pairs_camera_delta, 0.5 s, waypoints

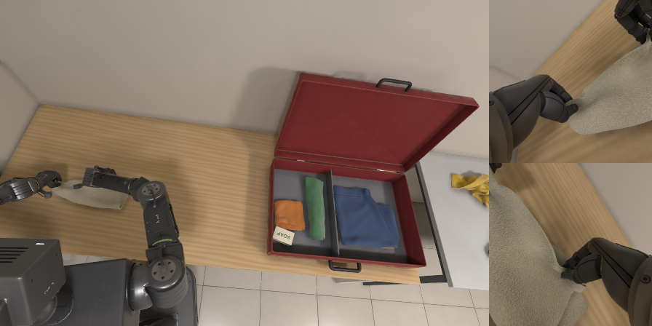R -620 92 1161, -7 62 78, -26 -77 58, 0, tips 13 32 105, 19 43 106, 3 41 106, -11 38 103, -23 40 92. L -805 91 1107, -12 44 89, -7 89 -45, 0, tips 15 -38 101, 13 -51 105, 3 -48 105, -11 -44 102, -23 -45 92. Base. Camera 1965, 12 -44 -89

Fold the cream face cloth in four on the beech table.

R: position x=+6 y=-14 z=-23 rotation rx=+3.3 ry=-0.5 rz=+0.7 grip=+1 thumb thumb_x=+4 thumb_y=+35 thumb_z=-20 index index_x=-4 index_y=-21 index_z=-10 middle middle_x=+2 middle_y=-10 middle_z=-6 ring ring_x=+0 ring_y=+0 ring_z=+0 | L: position x=+0 y=+0 z=+0 thumb thumb_x=+1 thumb_y=-22 thumb_z=-13 index index_x=+3 index_y=+19 index_z=-7 middle middle_x=+1 middle_y=+8 middle_z=-4 ring ring_x=+0 ring_y=+0 ring_z=+0 little little_x=+0 little_y=+0 little_z=+0 | base forward=+0 left=+0 turn_left=+0.0
